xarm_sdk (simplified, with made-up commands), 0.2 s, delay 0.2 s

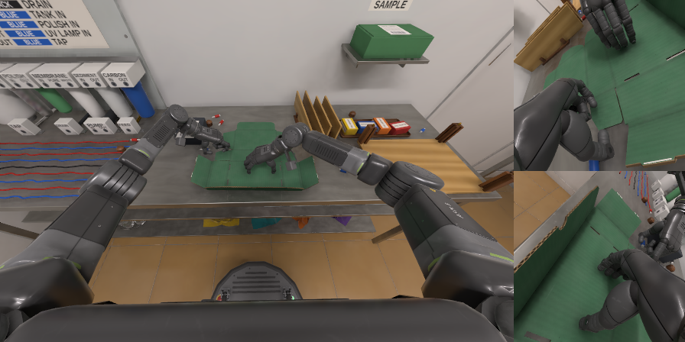R 497 -26 16, 7 0 -100, 5 100 1, 82, tips 16 -2 124, 21 95 125, 3 95 125, -12 96 121, -27 97 106. L 600 162 14, 1 -6 -100, -15 99 -6, 25, tips 17 -19 106, 16 -74 108, 6 -43 75, -10 -40 66, -22 -39 60. Base. Head -1 51. Camera 84 -2 575, 59 -1 -80, -2 -100 0
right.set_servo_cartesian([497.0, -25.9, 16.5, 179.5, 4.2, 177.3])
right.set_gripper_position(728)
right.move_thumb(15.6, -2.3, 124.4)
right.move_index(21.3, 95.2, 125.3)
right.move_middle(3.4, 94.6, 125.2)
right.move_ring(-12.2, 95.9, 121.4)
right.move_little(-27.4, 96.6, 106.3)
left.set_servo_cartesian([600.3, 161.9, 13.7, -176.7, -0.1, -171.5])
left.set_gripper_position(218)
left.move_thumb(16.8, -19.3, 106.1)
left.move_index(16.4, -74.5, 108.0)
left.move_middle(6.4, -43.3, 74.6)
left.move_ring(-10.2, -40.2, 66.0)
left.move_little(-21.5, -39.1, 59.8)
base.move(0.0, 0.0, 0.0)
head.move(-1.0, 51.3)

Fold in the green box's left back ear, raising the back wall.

right.set_servo_cartesian([492.8, -27.1, -2.0, 179.7, 3.6, 177.3])
right.set_gripper_position(596)
right.move_thumb(18.7, 13.9, 125.5)
right.move_index(21.2, 94.9, 125.5)
right.move_middle(4.3, 92.8, 125.5)
right.move_ring(-12.2, 95.8, 121.4)
right.move_little(-27.4, 96.5, 106.3)
left.set_servo_cartesian([601.6, 149.6, -5.9, -176.6, -0.2, -171.5])
left.move_thumb(17.6, -18.9, 106.1)
left.move_index(16.4, -74.4, 108.0)
left.move_ring(-10.2, -40.0, 66.6)
left.move_little(-21.2, -39.1, 60.4)
base.move(0.1, 0.0, 0.0)
